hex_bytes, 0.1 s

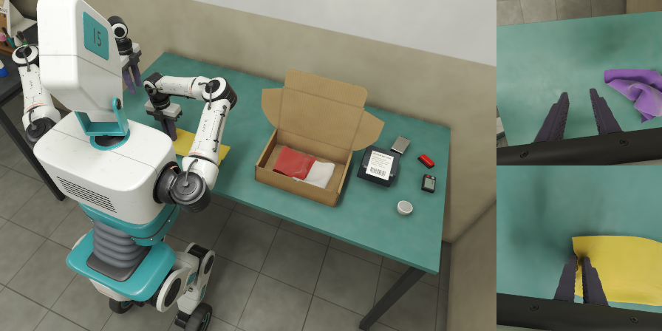R -301 1004 966, 6 100 -2, 92 -7 -39, 11. L -454 890 1135, 0 100 0, 34 0 94, 39. Base. Camera 1018, 0 77 63, 100 -1 0

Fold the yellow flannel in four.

7FC80C7FF800800800EED800800800800800800B2D800800800
